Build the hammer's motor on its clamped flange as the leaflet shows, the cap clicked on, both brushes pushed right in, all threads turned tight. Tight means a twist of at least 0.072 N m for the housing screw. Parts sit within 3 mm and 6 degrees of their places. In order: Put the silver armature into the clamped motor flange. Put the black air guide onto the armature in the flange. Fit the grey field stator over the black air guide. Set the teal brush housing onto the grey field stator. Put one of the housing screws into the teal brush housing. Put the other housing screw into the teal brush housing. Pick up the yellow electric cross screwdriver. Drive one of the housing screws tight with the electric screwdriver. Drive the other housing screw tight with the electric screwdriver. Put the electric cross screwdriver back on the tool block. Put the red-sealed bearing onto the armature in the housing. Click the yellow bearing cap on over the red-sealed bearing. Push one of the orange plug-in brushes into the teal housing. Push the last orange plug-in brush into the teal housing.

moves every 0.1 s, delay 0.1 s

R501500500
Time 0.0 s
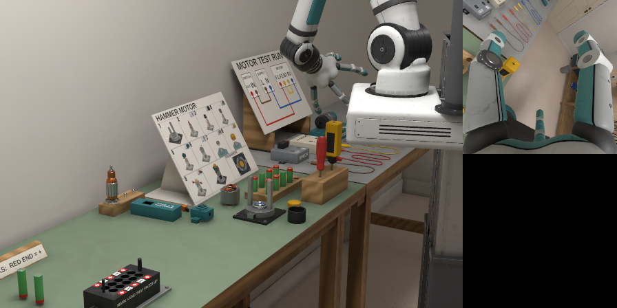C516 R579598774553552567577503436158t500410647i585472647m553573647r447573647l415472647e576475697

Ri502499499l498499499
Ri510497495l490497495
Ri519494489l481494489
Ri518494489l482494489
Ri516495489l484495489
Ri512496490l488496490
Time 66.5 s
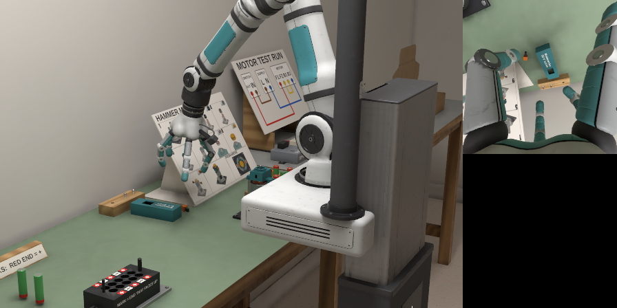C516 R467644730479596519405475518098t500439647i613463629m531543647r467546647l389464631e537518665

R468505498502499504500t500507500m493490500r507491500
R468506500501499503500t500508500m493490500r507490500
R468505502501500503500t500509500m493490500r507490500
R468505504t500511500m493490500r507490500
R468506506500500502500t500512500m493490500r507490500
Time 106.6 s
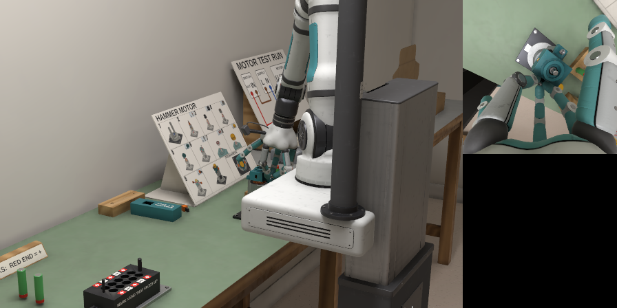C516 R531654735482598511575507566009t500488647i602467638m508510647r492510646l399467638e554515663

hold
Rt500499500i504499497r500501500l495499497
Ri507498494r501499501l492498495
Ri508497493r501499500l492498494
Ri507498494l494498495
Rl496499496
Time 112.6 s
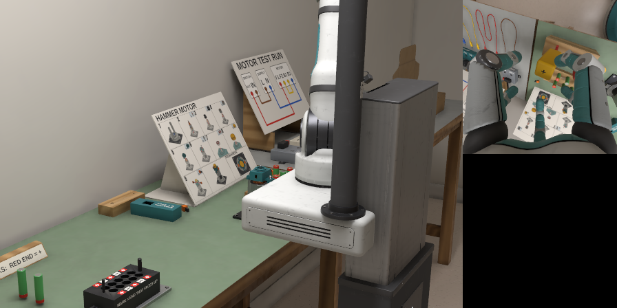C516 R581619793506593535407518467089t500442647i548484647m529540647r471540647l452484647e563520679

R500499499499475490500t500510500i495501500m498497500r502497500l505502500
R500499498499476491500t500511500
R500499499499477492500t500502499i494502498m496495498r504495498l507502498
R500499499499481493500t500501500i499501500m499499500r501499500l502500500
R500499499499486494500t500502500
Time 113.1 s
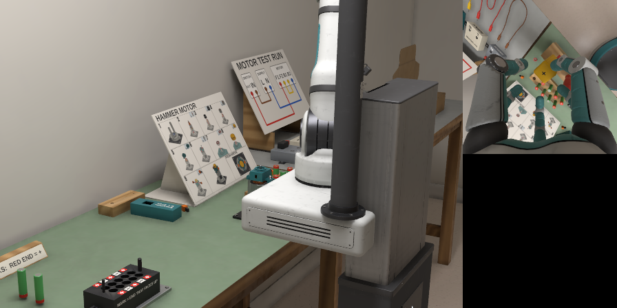C516 R581619793505593536436531429070t500455647i540487647m525534647r475534647l460487647e563520679

R500499499500492497500t500504500i498501500m499498500r501498500l502500500
Rt500501500i501500500m501501500r499501500l499500500
R500500499500500500500t500502500
Ri502499500
hold
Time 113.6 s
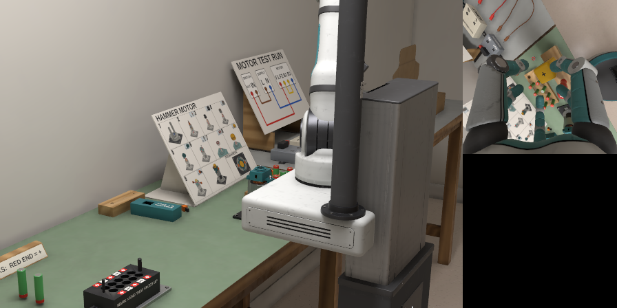C516 R581619793505593536448533421068t500456647i539488647m524533646r476533646l461487647e563520678

R500501500495500501500
R500505502489500502500
R501510505482500503500
R501514506477501503500
R501522505480501503500
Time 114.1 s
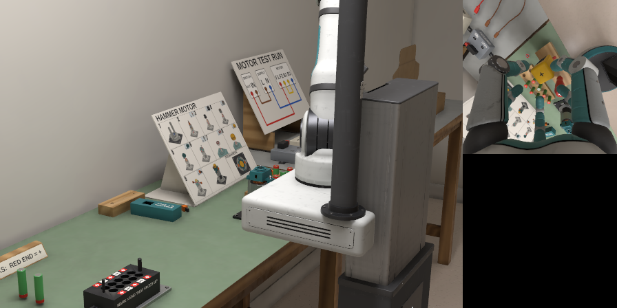C516 R581622794503598521447520417068t500458647i540487647m525534647r475534647l460487647e564524687

R501530503487500502500
R500533500
R500533498499500500500
R500532498
R500533499
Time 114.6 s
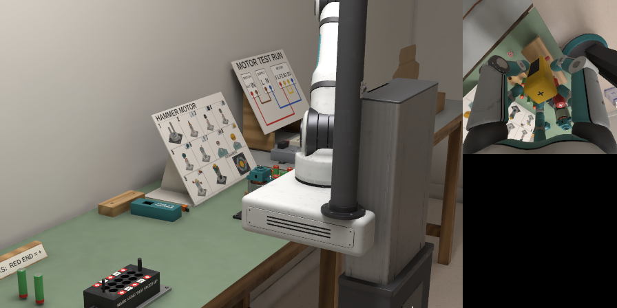C516 R581637795500600500447500415068t500458647i540487647m525534647r475534647l460487647e566534702

R500530499
R500524499t500501500i499500500m499499500r501499500l501500500
R500514498t500505500i496501500m497496500r503496500l505501500
Ri495502500
R500499499t500505500m497496500r503496500l505502500
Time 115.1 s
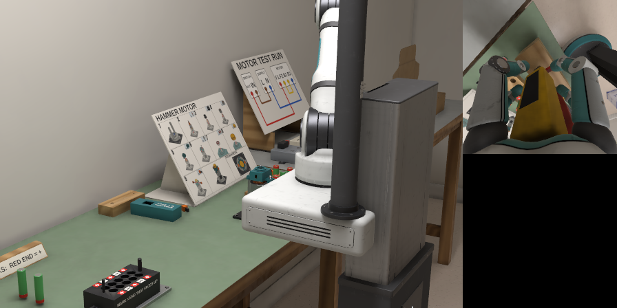C516 R582652795500600500447500415066t500460647i539487647m524533647r476533647l461487647e567539707

Rt500505500i495502500m497496500r503496500l505502500
Rt500505500i495501500m497496500r503496500l505502500
Rt500505500i495501500m497496500r503496500l505502500
Rt500505500i495501500m497496500r503496500l505502500
Rt500505500i495502500m497496500r503496500l505502500
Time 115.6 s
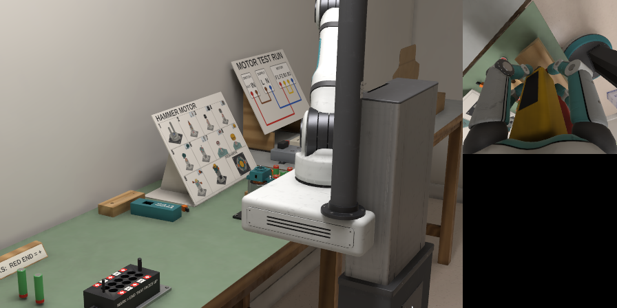C516 R582652795500600500447500415050t500468647i532489647m520527647r480527647l469490647e567539707

Rt500505500i495502500m500499500r503496500l505501500
Rt500500499i495502500r500500499l505501500
Rt500505498i494502498m496494497r504494497l507502497
Rt500524487i470510481m479472481r519472481l531510480
Rt500538474i454515459m469458459r530458460l547515458
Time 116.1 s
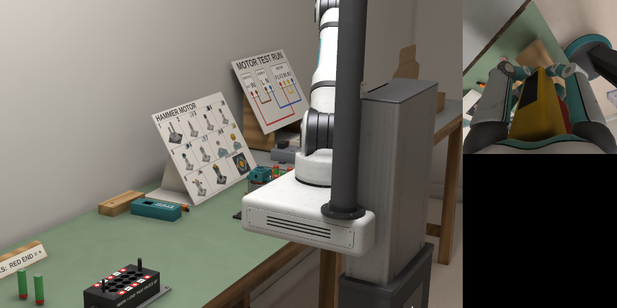C516 R582652795500600500447500415045t500471646i527491647m518525647r482525646l473492647e567539707

Rt500544464i449516445m468455446r532455446l552516444
Ri450516447m470456448r530456448l551516445
Rt500543465i450515448r529456449l551515446
Rt500542466
Ri450514448l551514446
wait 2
Rm472455449r528455449
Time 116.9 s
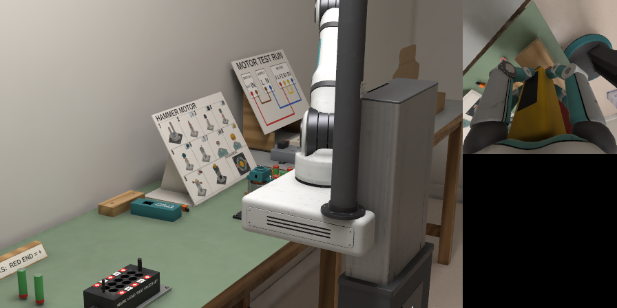C516 R582652795500600500447500415039t500473645i525493645m514524645r485523645l475493645e567539707

R500497499
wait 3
R501487499
R500476499
R500469498m473455450
R500468498
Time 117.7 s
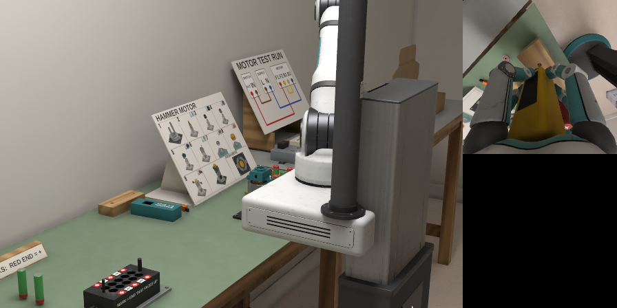C516 R582646795500600500447500415039t500473645i525493645m514523645r485523645l475493645e567537706

R500466499
R500466499m474455450r527455450
R498465496502500500500
R494465491504500500500
R487465482510500499500
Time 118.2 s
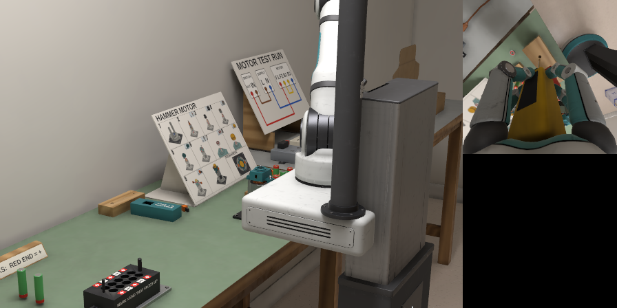C516 R581629794500600502447502415039t500473645i525493645m515523645r486523645l475493645e566532699

R480465475515500499500
R474467468516499499500
R471471464516499499500i450514447r526455451l551515445
R468479461513500500500
R466485459508500501500
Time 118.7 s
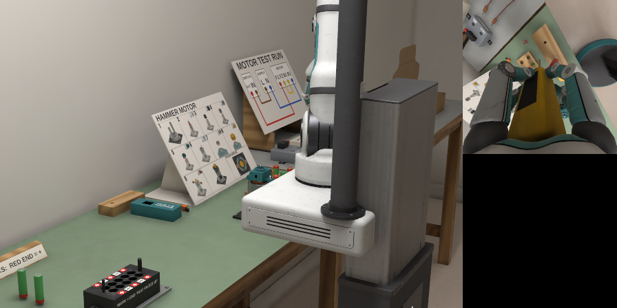C516 R569612780502596529448525419039t500472645i525492645m515523645r486523645l475493645e560517670

R465491459503499502500m475455451
R464496459500499503500
R464499459498499503500
R464500459496499503500
R464501460491499502500r525455451
